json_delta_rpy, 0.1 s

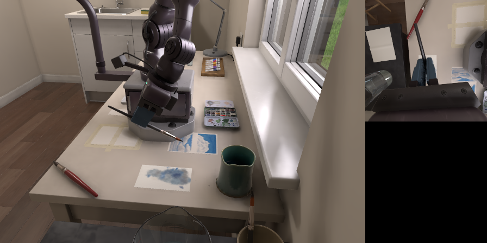R 266 0 172, 6 -50 -87, -99 -12 0, 7. Camera 760 147 459, -86 -9 -50, -10 99 0

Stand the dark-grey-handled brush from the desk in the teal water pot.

{"arm": {"position": {"x": 4.9, "y": 20.2, "z": 12.3}, "rotation": {"roll": -3.4, "pitch": -0.4, "yaw": 0.8}, "grip": 0.00}}
